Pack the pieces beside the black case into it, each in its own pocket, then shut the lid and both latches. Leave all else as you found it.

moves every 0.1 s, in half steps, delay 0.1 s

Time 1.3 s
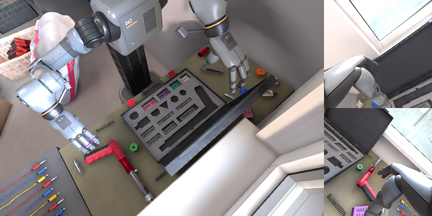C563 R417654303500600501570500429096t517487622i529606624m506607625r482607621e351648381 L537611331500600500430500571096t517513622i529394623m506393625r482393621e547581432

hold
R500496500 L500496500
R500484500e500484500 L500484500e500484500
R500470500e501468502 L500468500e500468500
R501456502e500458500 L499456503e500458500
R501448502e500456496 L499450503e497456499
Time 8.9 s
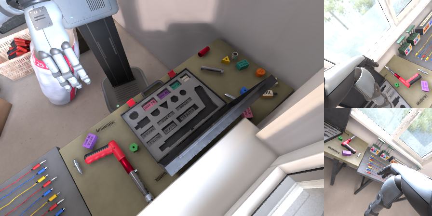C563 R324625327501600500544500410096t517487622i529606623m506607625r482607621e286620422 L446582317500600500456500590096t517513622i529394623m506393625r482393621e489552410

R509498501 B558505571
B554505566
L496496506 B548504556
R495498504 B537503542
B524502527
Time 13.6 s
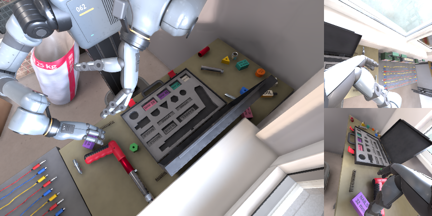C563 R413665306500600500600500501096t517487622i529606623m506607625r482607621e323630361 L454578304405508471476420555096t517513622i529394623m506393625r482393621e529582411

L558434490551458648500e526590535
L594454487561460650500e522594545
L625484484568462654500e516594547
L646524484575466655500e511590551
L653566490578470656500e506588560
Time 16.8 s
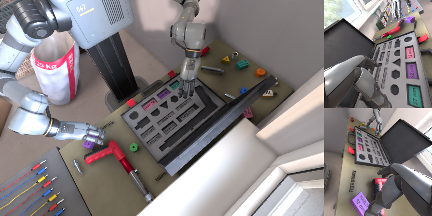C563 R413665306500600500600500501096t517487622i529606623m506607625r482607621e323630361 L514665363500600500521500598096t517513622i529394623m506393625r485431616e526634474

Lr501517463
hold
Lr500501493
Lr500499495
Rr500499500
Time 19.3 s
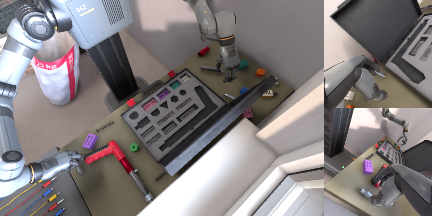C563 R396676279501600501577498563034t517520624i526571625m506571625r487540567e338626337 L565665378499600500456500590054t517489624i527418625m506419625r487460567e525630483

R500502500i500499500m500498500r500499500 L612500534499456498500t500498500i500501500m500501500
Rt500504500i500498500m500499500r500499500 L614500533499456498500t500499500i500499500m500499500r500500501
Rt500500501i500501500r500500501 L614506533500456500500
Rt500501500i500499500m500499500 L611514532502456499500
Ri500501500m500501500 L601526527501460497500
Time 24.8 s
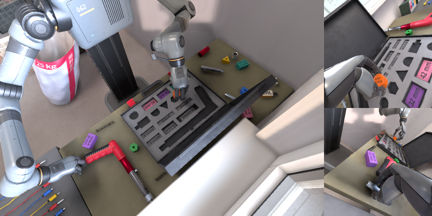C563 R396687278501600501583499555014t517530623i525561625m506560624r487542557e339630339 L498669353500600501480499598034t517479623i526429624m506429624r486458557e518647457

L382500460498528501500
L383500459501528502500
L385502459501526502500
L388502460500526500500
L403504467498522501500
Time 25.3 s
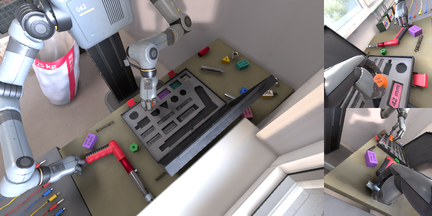C563 R396687278501600501583499555014t517530623i525561625m506560624r487542557e339630339 L466670342500600501506499600034t517479623i526429624m506429624r486458557e510650437

L426510475499518503500
L456524485501510502500
L477536492500504500500t503485498
L492534497498502501500
L500524500
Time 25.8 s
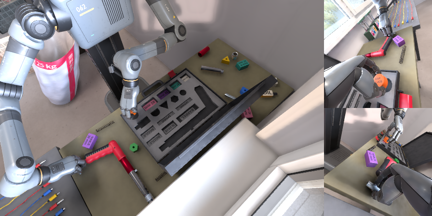C563 R396687278501600501583499555014t517530623i525561625m506560624r487542557e339630339 L451675337500600501517499599034t517480624i526429624m506430624r486458557e506651432

L502512499
L502506499
hold
hold
hold
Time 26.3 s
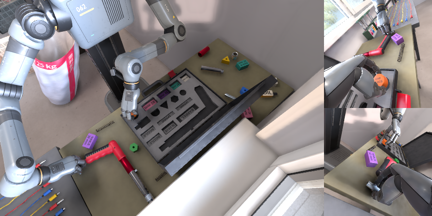C563 R396687278501600501583499555014t517530623i525561625m506560624r487542557e339630339 L452678337499600501517500598034t518480624i526429624m506430624r486458557e506652433

L502506499504500500500
L504512499507500502500
L504516499
L502520499
L502522499
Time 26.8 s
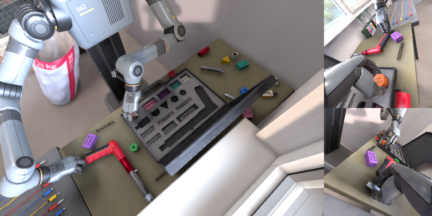C563 R396687278501600501583499555014t517530623i525561625m506560624r487542557e339630339 L452681337499600504517497598034t518479624i526429624m506430624r486458557e505652433

L500518500
L498512501t501485497
hold
hold
R500496500 L500504500t500492499i500504500m500503499
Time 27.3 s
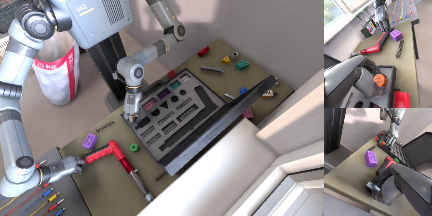C563 R396687278501600501583499555014t517530623i525561625m506560624r487542557e339630339 L452683337499600503517497598034t518480624i526429624m506430624r486458557e505652433

R500488500 L500502500t501500500i500500501m500501500
R499478498 Lt500501500i500499500m500499500
R502468499500502500500 L500500500t501501500i500498500m500498500
R510450505500506500500 L500496500t500501500i500497500m500497500
R523438508500512500500 L500488500t500502500i500496500m500497500
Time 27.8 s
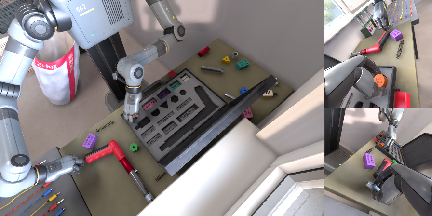C563 R397680278501600501585499553014t517530623i525561625m506560624r487542557e337628340 L452683337499600504517497598038t518482624i526427625m506428624r486458557e505652433

R549448515500522500500 L499478503t500504500i501494500m500495500r500501504
R574468525500534500500 L501468502t499501499i500498500m500497500r500501505
R597486533500546500500 L512458504500496500500t499505499i501494500m500493500r500501505e513488490
R611496536500554500500 L528452506500492500500t499505500i501494500m500493500r500501505
R617500541499558498500 L555464515500486500500t500505500r500501505
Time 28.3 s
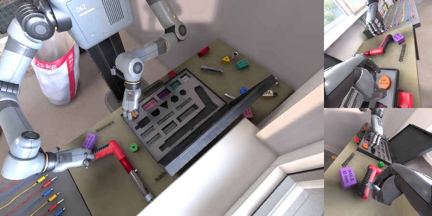C563 R418672285499600501598501521014t517530623i525561625m506560624r487542557e336631342 L455674337499600503514497599052t517488624i527419625m506419624r487459563e508650432

R618500540499558498500 L581484522500480500500i500497500
R618500540499558498500 L603496527500472500500
R620500539499558498500 L616498528500468500500
R618500540499556498500e574556497 L619500531500468500500
R618500540497556499500 L619502531499468498500
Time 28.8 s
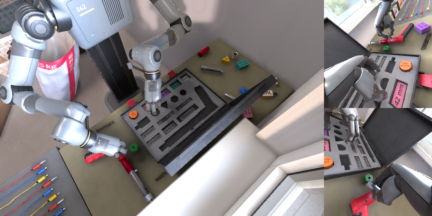C563 R450672296500600501594501467014t517530623i525561625m506560624r487542557e348641342 L483671344497600503489497599057t517490624i527417625m506417624r487460566e515649447

R618500540497558499500 L619500531499468498500
R611500538500554500500 L619500531500468500500
R596506531500546500500 L619500531502468499500
R574516525498536501500 L619500531501468497500
R543530516497522499500 L619500531499468498500
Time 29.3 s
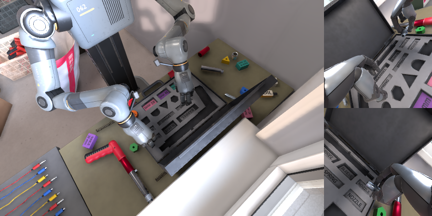C563 R477673305500600501570501428014t517530623i525561625m506560624r487542557e375652342 L516672353497600502459497591057t517490624i527417625m506417624r487460566e518646461

R518538508499510498500 L617498530499468498500e514482531
R505532502t501513497i499492497m500494497r500501499 L617498530499468498500
R502522499500500500500 L619498529499468498500
R500514500 L621500530501468497500
L619500531501468497500
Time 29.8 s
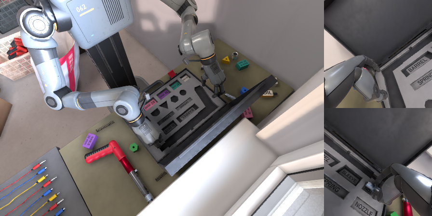C563 R480681306500600501566500425014t517530623i525560624m506560624r486543556e377654345 L549672361498600501434498575057t517490624i527417625m506417624r487460566e522642467

R498502501 L619500531499468498500
L617500530499468498500
L619498529499468498500
L617500530499468498500e521480481
L619498531499468498500
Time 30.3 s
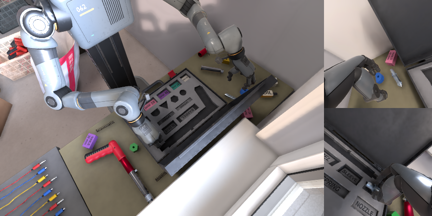C563 R479681306500600501567500425014t517530623i525560624m506560624r486543556e377654345 L582672369498600500414498551057t517490624i527417625m506417624r487460566e526638464

L619498531501468497500
L619500529501468497500
L616500528501468497500
L604500526499470498500
L589502524499476498500
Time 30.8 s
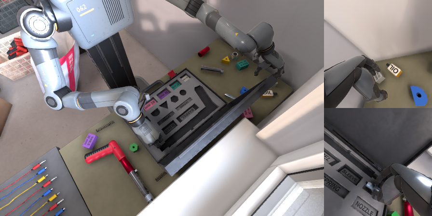C563 R479681306500600501567500425014t517530623i525560624m506560624r486543556e377654345 L614672378498600500403498523057t517490624i527417625m506417624r487460566e531631451

L562506517501484497500
L537510507501490497500
L518510502
hold
L500502500
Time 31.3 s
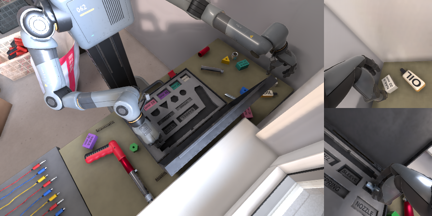C563 R479681306500600501567500425014t517530623i525560624m506560624r486543556e377654345 L624674380499600500401499515057t517490624i527417625m506417624r487460566e532627444

hold
hold
hold
R500500500 L497510493500498500500
R501502502500502500500 L497524486
R501504502 L497534486
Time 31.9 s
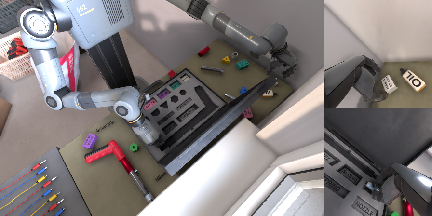C563 R479681306500600501566500425014t517530623i525560624m506560624r486543556e377654345 L623676379499600501401499514057t517490624i527417625m506417624r487460566e532628442

R500506500 L499536492t500496500i500503500m500503500
R500504500 L501532497t500494500i500505500m500505500
R500504500 L499524498m500505500
L498516501t500496500i500505500m500505500
L500508500t500496500i500505500m500505500
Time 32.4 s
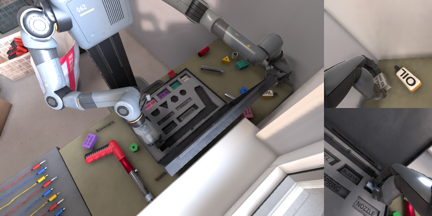C563 R480683306500600501566500425014t517530623i525560624m506560624r486543556e377654345 L623684378499600500401499514047t517485624i526421625m506422624r487460566e530629439

L500504500t500496500i500505500m500505500
L500502500t500496500i500505500m500505500
Lt500501500i500501500m500501500
L500504500t500495499i500502499m500502499
Lt501488498i500504499m500504499r500500497
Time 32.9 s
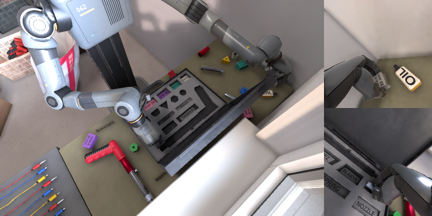C563 R480683306500600501566500425014t517530623i525560624m506560624r486543556e377654345 L623684378499600500401499514041t517483624i526426625m506426625r487460566e530629439

Lt501484497i500506499m500506498
Lt501486498r500500497
Lt501485497i499507499m500507498r500500497
Rt501511497i500495498m500496498 L500498500t501486498r500500497
Rt500504499i500498499m500499499 L500488500r500500497
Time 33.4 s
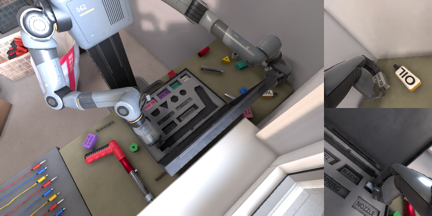C563 R480683306500600501566500425014t517530623i525560624m506560624r486543556e377654345 L623685378499600500401499514038t517481623i526427624m506427624r487460562e530629439

R500498500t500499500i500501500m500501500 L498470501r500500497
Ri500501500m500501500 L492444501500504500500
R498496501t500498500i500502500m500501500 L484428504500510500500e512490542
R498490501t500498500i500502500m500502500 L464436506500524500500r500499498e508498564
R498486501t500497500i500505500m500505500r500499503 L439458509500538500500e499510580
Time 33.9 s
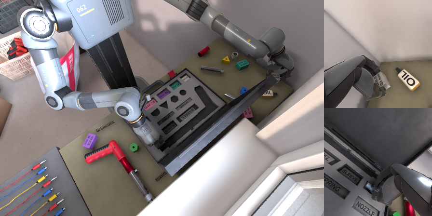C563 R479682306500600501566500425018t517528623i525563624m506562624r486543556e377654345 L621672378500600500402499520038t517481623i526427624m506427624r487460558e532628448

R501480502t500498500m500505500r500498506 L418478510500552500500
R498472501r500498507 L404492512500560500500r500498499
R485462495500504500500t500494500i501507500m500508500r500499506 L399500511498564501500
R470456488500510500500t500489500i501512500m500512500r500499504 L397500512499564503500
R445470481500518500500r500500503 L397500512501564502500
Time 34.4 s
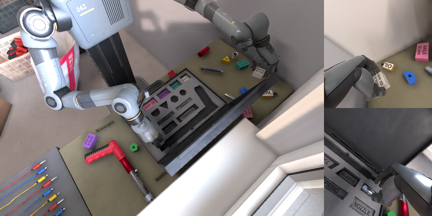C563 R477674305500600501564500423032t516523624i526571624m506571624r487541564e377653344 L597669381500600500425500566038t517481623i526427624m506427624r486457556e528631473

R423488472500524500500r500500502 L397500510501566502500
R415498469500526500500 L399500509499564503500
R419500469500524500500 L399500511499564503500
R442504478501518502500 L397500512500564500500
R464510486499510503500 L399500511500564500500
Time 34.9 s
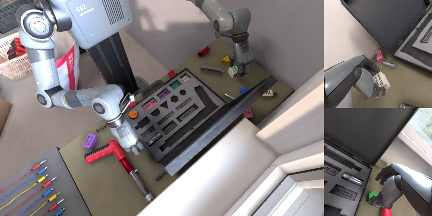C563 R457672298501600501546500411047t516515623i526579624m506579624r487540567e365654349 L569668384500600500476500597038t517481623i526427624m506427624r486457556e524627488

R483508494498506501500 L399502511501566502500
R495504498500502500500 L399502511500566504500
L397500512499564503500
L399500511501564502500
L399500511501564502500
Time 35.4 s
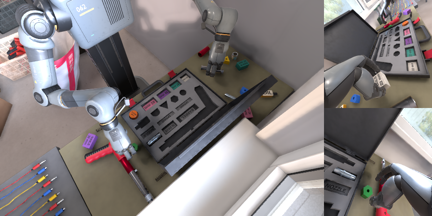C563 R454673296501600501543500410047t516515623i526579624m506579624r487540567e363654350 L541669387500600500536500593038t517481623i526427624m506427624r486457556e523625492

L403500510501562502500
L416506509501554502500
L434512506501542502500
L458526503501528502500
L479536502501514502500
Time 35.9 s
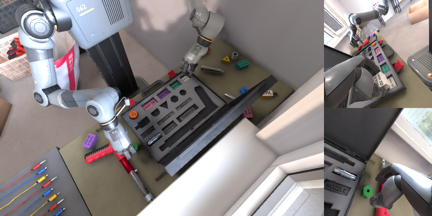C563 R454673296501600501543500410047t516515623i526579624m506579624r487540567e363654350 L518671390500600501575500566038t517481623i526427624m506427624r486457556e524626489

L494532500
L498522501
L500512500
L500506500
hold
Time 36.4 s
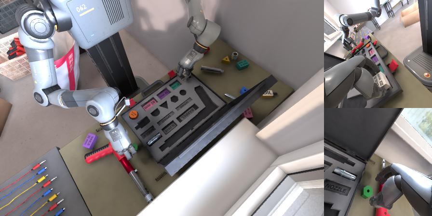C563 R454673296501600501543500410047t516515623i526579624m506579624r487540567e363654350 L517677390499600501578500563038t517481623i526427624m506427624r486457556e523628489

hold
hold
R506512504e499498496 L502504499
R511524506 L502508499500498500500
R510534505500498500500 L501512497
